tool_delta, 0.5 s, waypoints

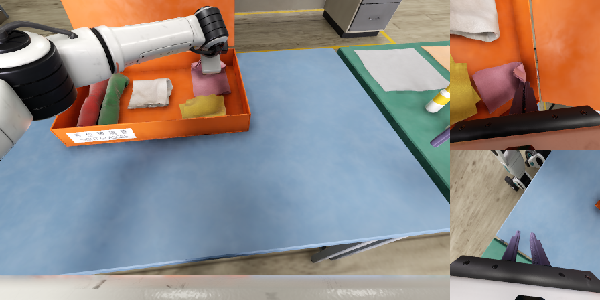R 358 264 192, 0 100 0, -55 0 83, 27. L -51 376 615, -8 68 73, -8 -73 68, 3. Base. Head 0 55. Camera 461, 0 82 57, 100 0 0

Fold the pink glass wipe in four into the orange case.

R500500500500500501500 L496478489502500500498 B500500500
